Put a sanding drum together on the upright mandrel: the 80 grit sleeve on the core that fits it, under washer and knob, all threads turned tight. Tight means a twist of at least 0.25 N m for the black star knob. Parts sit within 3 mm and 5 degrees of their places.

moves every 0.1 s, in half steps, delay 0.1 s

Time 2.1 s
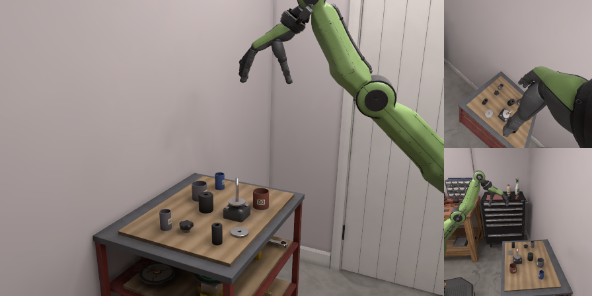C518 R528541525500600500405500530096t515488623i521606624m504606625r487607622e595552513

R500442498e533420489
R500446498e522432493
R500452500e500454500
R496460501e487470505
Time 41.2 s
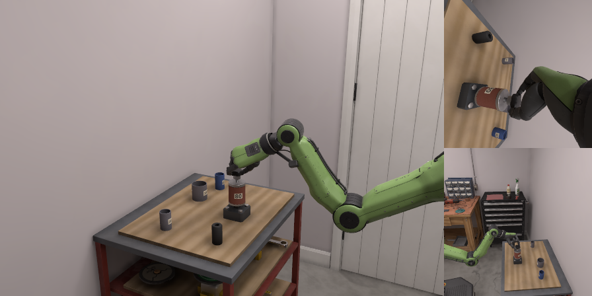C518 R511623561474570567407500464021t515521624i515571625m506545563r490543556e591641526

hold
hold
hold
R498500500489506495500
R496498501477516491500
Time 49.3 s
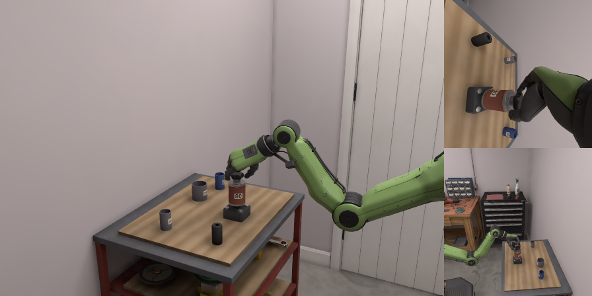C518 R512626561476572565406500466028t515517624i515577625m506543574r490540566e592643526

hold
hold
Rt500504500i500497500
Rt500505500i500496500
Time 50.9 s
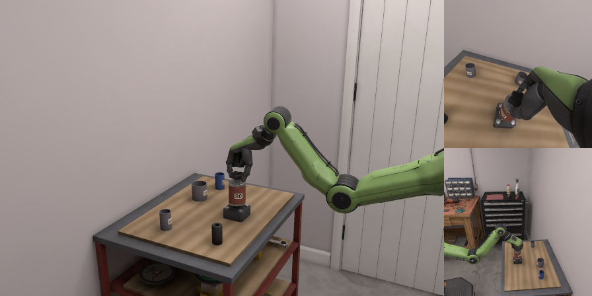C518 R512626562472594482442499582020t514523624i516573625m506543569r490540561e589633535

R502500500491514512500t500498500i500502500
R492496498524456464500t501497500i500503500
R487494495542424448500i500502500
R490498492549414454500t501497500i500501500m500500501r500500501
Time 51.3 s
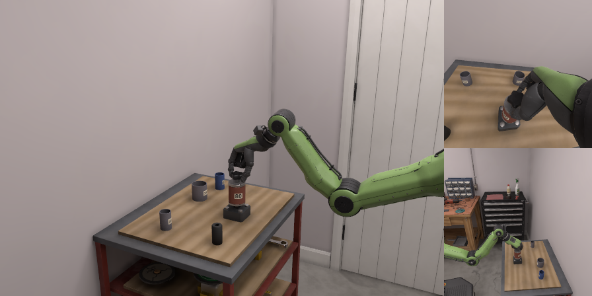C518 R511626562490599490423499564025t514520624i516576625m506543571r490540563e587629535

R496498491553410465500t501497500m500500502r500500502
R498500489557410474500t500504500i499496500m500500503r500500503
R501502488563412485500t500505500
R503506488571416495500i499495500
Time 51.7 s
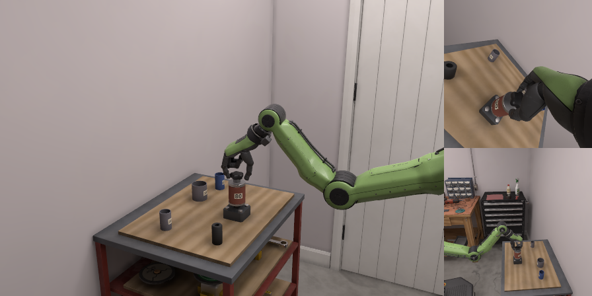C518 R511625562502596527401499512022t515521624i515574625m506543574r490540566e585627531

R508508490577422505500t500499500i500499500
R508508490571438512500t500506499i501491499m500501499r500500499
R502502498516488503500t501515497i503483496m500500497r500500497
R494494507453540490500t501522495i503478494m500500497
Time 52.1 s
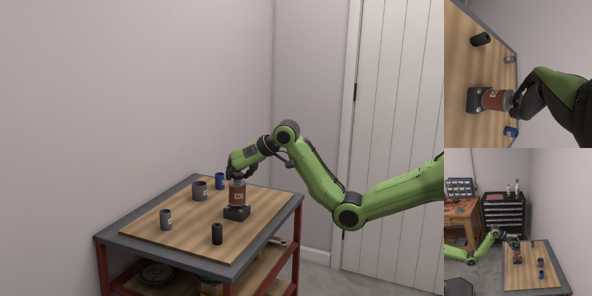C518 R512626561482579559404498473021t515522624i515573625m506543572r490540565e590639528

R491492512426568490500m500500497r500500497
R495494511427580498500t502522494m500500497r500500497
R500494510432586511500m500500497r500500497
R504496511438590521500m500500497r500500497
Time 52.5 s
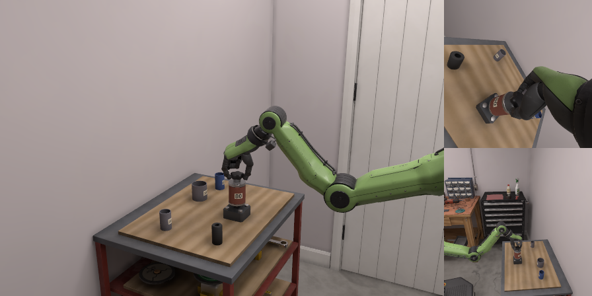C518 R511626562502600508407499538020t514523624i515572625m506543568r490540560e584626533

R506498510444590531500
R508500508448588540500t502516496i502484496m500500498r500500498
R511502505453584553500t501505499i501495499m500500501r500500501
R512502503462570553500t500499500i500501500
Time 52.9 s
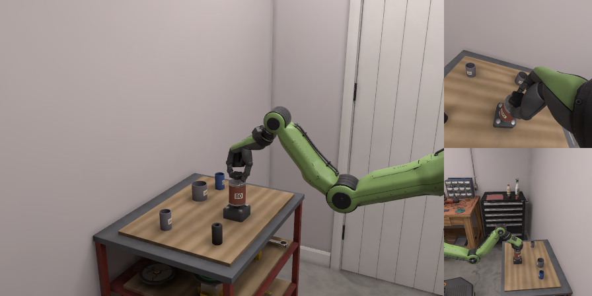C518 R512626562472594482442498582021t514522624i516572625m506543566r490540559e589633535

R504500501491516512500t500498500i499502500
R492496498522458464500t501497500i500503500
R487494495542424448500t500497500i500503500
R490498492549412454500
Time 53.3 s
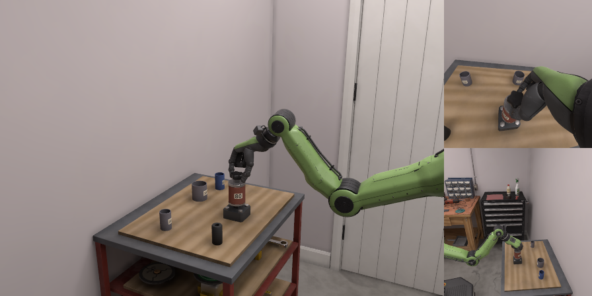C518 R511625562485598487429499571026t514519624i515576625m506543568r490540560e587629535

R496500491553410465500t500497500m500500503r500500503
R498500489557410474500t501505500i500496500m500500507r500500506
R501502488565412486500
R503504488571416495500i500495500
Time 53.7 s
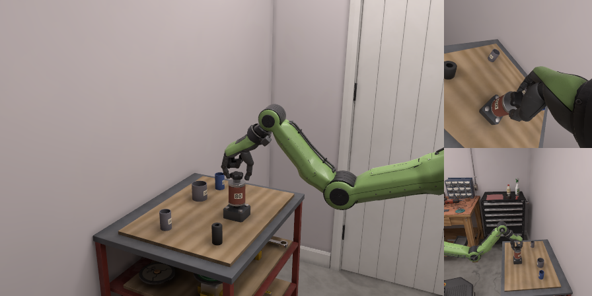C518 R511626562500594534400498504022t515522624i515574625m506543574r490540566e585628531

R507508489577422505500t500504500i500495500
R508508490571438512500t500506499i501493499m500500499r500500499
R503502497514488501500t500514497i502485497m500500497r500500497
R494496507453540490500t501521494i503478494
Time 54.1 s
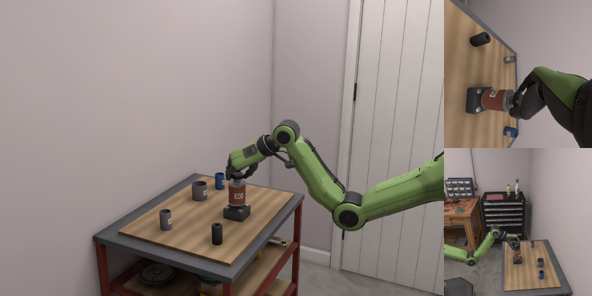C518 R512626561482579559404499473020t515523624i515573625m506543573r490540565e590639528

R491492512426570490500m500500497r500500497
R495492511426580500500t502521494i502479494m500500497r500500497
R500494510434586512500i502479495m500500497r500500497
R504496511440590519500t504521495m500500497r500500497
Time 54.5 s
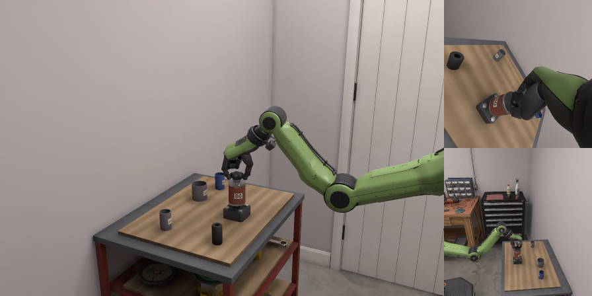C518 R511626562503599514404499530019t513524624i515572625m506543569r490540561e584626533

R506498510444590531500
R508500508448588540500t503516496i502484496m500500498
R513502505454584551500t501506499i501495499m500500501r500500501
R514504503462570553500t500499500i500501500
